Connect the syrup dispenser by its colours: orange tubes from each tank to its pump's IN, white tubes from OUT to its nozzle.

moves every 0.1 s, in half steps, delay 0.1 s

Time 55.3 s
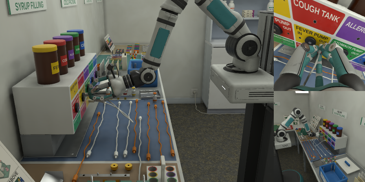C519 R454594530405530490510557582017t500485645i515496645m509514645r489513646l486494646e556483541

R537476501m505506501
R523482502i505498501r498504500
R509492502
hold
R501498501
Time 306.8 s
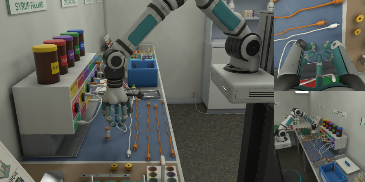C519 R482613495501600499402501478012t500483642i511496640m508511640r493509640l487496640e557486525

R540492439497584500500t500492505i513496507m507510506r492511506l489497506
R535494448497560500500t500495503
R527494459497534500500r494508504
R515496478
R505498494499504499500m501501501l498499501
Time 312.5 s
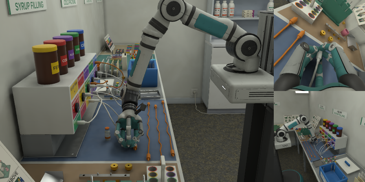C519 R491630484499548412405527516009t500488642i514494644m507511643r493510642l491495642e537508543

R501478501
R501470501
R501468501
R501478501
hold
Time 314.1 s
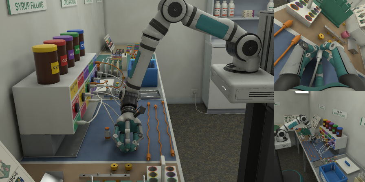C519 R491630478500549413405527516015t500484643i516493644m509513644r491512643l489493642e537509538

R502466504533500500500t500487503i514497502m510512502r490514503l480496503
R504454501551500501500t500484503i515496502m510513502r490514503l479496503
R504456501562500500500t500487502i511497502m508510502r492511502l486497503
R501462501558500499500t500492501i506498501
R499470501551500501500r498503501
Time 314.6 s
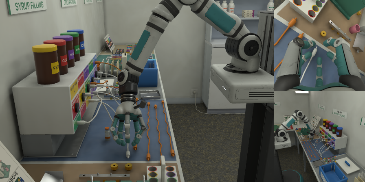C519 R491622479500582443405518526052t500466646i532489646m520528646r480528646l467489646e551490531

R497474500547500500500t500498500i502500500
R500474497547500500500t500499500m501501500
R501476499547500500500
R503478500547500500500t500501500i499500500m500499500r501499500
R501482501540500501500t500504500i496502500m498496500r503496500l503501500
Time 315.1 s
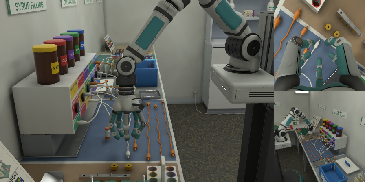C519 R491616479501598482405506531055t500465646i534489646m521529646r479529647l467489646e559486522

R501488501530502500500t500507500i492503500m495494500r505494500l507502500
R500492503517502499500t500510500i490503500m494492500r506492500l510503500
Rt500508497i488504496m493490496r508489495l512504496
Rt500500501i499500500m500500501r500499500l500500501
Rt500500501i500500501m500500501r500499501l500500501
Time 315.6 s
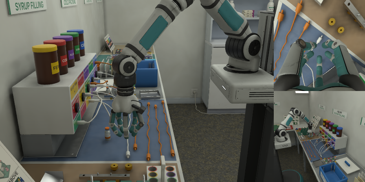C519 R490615479500600497405502532032t500475645i522493645m514519645r486519644l477493645e559487519

Rt500505498i492503497m495493497r505493497l508503497
Rt500524487i469510480m481474480r519474480l531510480
Rt500501501i501500501m500500501r500501501l500500501
Rt500505498i493502497m496494497r504494497l507502497
Rt500489506i515496508m508511508r492512508l486496508
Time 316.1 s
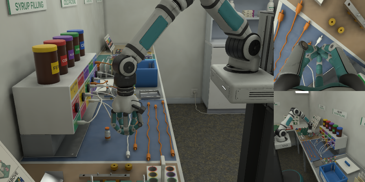C519 R490615479501600497405502532015t500482644i513495642m509512642r491512642l487495642e559487519

Rt500493503m506508504
hold
hold
hold
Rl499500500
hold
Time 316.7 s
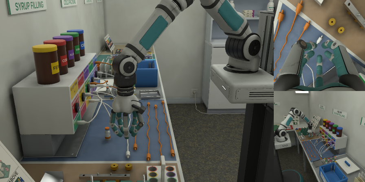C519 R490615479501600497405502532033t500475647i523492647m515520646r486520647l477492647e559487519

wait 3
R504526501500496500500
R506552500499492501500
R504560498499492501500
R503554500500494503500
R504552501501496501500
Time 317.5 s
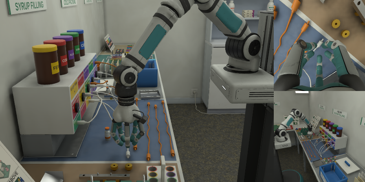C519 R491627479500600497404501527033t500475647i523492647m515520646r486520647l477492647e555493516

R504546501500498500500
R501534501
R501522501
R501512501
R503508503t500502500m499499500r501498500l502501500
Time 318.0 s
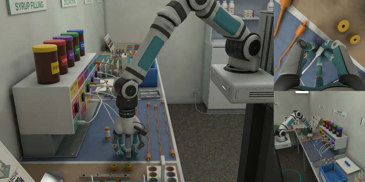C519 R491636479500600497404501526033t500475647i523492647m515520646r486520647l477492647e551498514

R501502501i498501499r501498499l502501499
Rt500503498i496502498m498497498r503496498l504502498
R503502500t500503499i495502499m498497499
R503500500497500500500t500502499l503501499
R503494503484500499500i498501500
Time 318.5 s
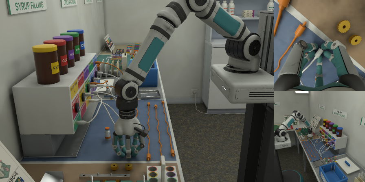C519 R491636478500600496403501526025t500479645i520493645m512517645r488516645l480494645e551498514

R502490507469500498500
R502488510462500497500
R500488511460500499500r501499500
R499488510460500499500
R500490511460500499500m499499500
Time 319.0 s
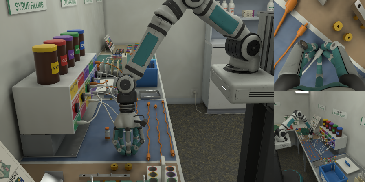C519 R491634479501593464404511524024t500480645i519494645m512516645r489516645l481494645e549495524

R502494510459500497500
R502494510459500497500r500499500
R500494511460498499500
R500496511460498499500t500501500
R500496511460500499500
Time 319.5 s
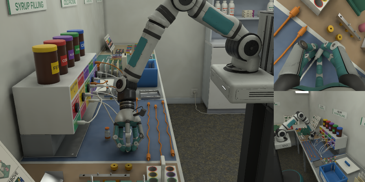C519 R491632481503574433404521518023t500480645i519494645m511515645r489516645l483494644e543500534

R502498513460500499500
R502498513460500499500i499500499r501499499l500500501
R502498513463500499500
R503500508476500500500i499500500
R503502503490500499500
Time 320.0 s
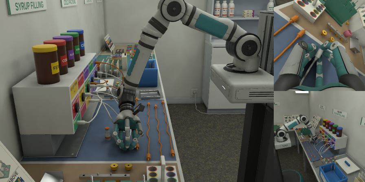C519 R490631483504551414404526511022t500480645i518494645m511515645r490515645l484494645e537508541

R503498500r500499500
Ri499500500
hold
hold
hold
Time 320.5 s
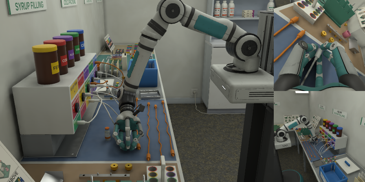C519 R491631483504549413404527511022t500480645i517494645m511515645r489514645l483494645e536510542

R501496501t500506497i492503496m495493495r505493496l508503495
Rt500499501i502500501m501501501r499502501l499500501
R501496501t500501502i504499502m500499502r498504502l496499502
R501494501t500500503
R501490501t500503501m499498501
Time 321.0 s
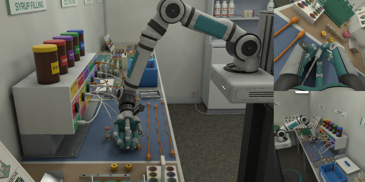C519 R491631483504549413404527511021t500482647i519494646m511514646r489516646l482494646e536510542

R503484503t500505500m497497500r499501501
R503476503t500506499m497496500
R501470501t500505500m497496500
R503468500t500505500m497496500
R503478500t500501500m497496500
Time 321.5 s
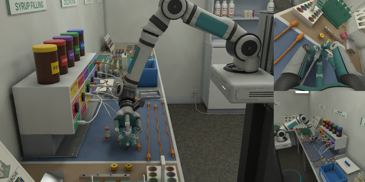C519 R491625483504549413404526511014t500489647i520494646m508510647r488518647l480493647e538505542

R501490501t500505497i493502497m495494495r505493496l507503496
Rt500513492i482506490m489485487r512483489l519506489
Rt500520486i473509481m484478478r518475480l528510481
Rt500518487i480507486m485482482r514479484l524509484
Rt500516489i486505490m486483484r511481487l520508487
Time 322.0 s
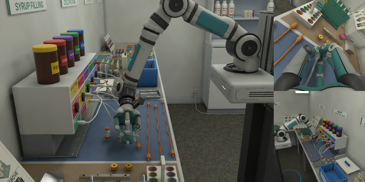C519 R491624483504549413404527511007t500492645i510496641m506506645r492515645l485494644e539504542

Rr510481487
hold
R501482496500498503500
R502454486499496507500
R503422476499494513500r509480486
R503396467498492517500
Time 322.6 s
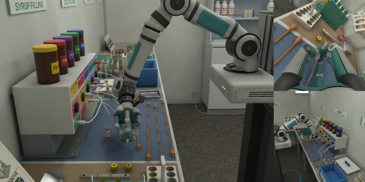C519 R491619481504549413403524509007t500492645i510496641m506506645r492515645l485494644e541501541

R503382462499492518500
R503380459503494514500
R501394466516506504500
R500416476531522490500
R498430485538536483500t501517488i485506489m485482483r509479486l520509486
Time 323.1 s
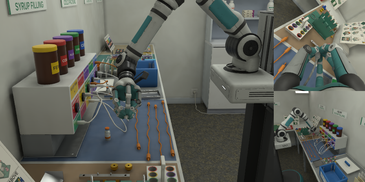C519 R490589471499556417401513510007t500491645i510496641m506506645r492514645l485494644e563478537

R494436492533546485500t501520486i482507487m484479480r511476483l523510484
R493442499526550489500t501522483i479507483m482477476r513474479l526511480
R488450510520554494500t501523482i478508482m481476474r514473478l528511479
R482460519513556495500t501522483
R481470523508558497500t501520485i481507485m483478478r512475481l524510482
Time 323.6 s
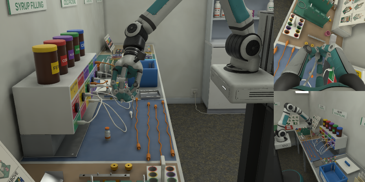C519 R487574471474576440418516555006t500492645i509496641m506506645r492514645l485494644e583467537

R481484529503556500500t501522483i479507482m482476475r514472478l526512480
R483492530499552501500t501522483l521516482
R483500533499548507500t501522483
R479504535502542521500t502522483
R479510540508536532500t502522483m483475474r514472477l521517482
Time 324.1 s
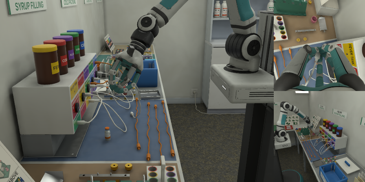C519 R480572479447575460453513587006t500492645i509497641m505506645r491515645l488492643e590465537

R480514542507532534500t502522483l520517482
R482516538500532533500t502522483l520518482
R479518535491532530500t502522483m483475475
R473520538477536522500t502522483r514471477
R470522538462538517500t502522483l520519483
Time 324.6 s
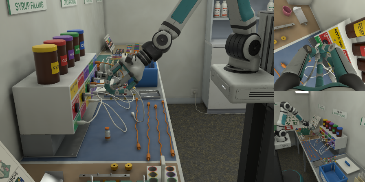C519 R473575489419556481481505598006t500492645i509497641m505506644r491515645l488492643e585467533

R468526538453536516500t502522483m484474475l519519483
R463530537446532518500t502522483
R455540534447528516500t502522483l519520482
R440554532454522512500t503522483
R439558525466516507500t503522483
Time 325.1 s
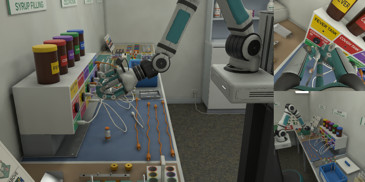C519 R462584499408536486505547588006t500492645i509496641m505506644r491515645l488493644e567477529

R450550516483510503500t503522483r513471477l519521483
R469532510t503522483
R487514505t503521485i481507485m486475478r512472479l516521485
R500500503t503516489i487505491m490481485r507477486l509519491
Rt503516489
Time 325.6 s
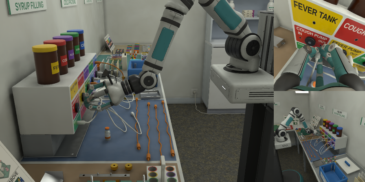C519 R452594502406532488509557582006t500492645i509496641m506506645r491515645l488493644e558485527

Rt503516488m490480484l509520490
R501498501t503516489r508476485
Rt503516489
Rt503516489
Rt503516489
